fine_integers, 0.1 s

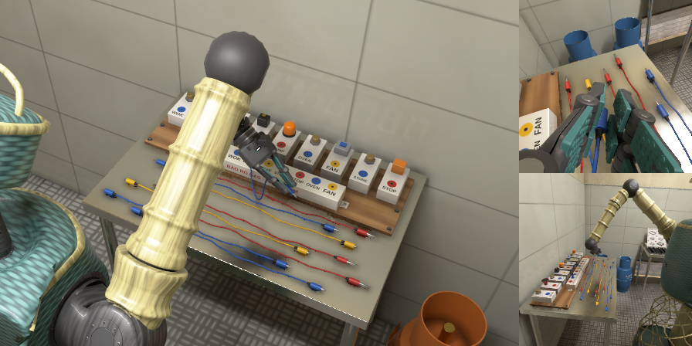R 690 -253 1021, -11 -82 -56, -85 37 -37, 12. Base. Camera -319 -665 2198, 62 30 -72, 47 -88 4
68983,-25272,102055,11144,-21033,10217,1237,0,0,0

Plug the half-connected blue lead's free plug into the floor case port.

69851,-20552,103827,8660,-23922,9503,0,-18,0,2
